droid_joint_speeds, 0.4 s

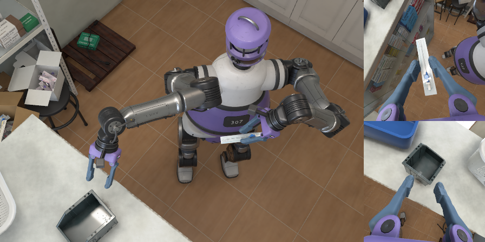R joints 141 -15 98 89 69 70 -48, 471 -561 179, 56 -31 -77, -49 -87 0, 48. L joints 112 1 -48 69 -72 103 -10, 393 -82 224, -4 -54 -84, -100 8 0, 20. Torso joints 313. Camera 838 -392 1295, -43 9 -90, 13 99 4

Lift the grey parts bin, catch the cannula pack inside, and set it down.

[-0.41, 0.14, -0.20, -0.31, -0.16, -0.20, 1.01, 0.52, 0.00, 0.00, 0.00, 0.00, 0.00, 0.00, 0.00, 0.84, 0.002]
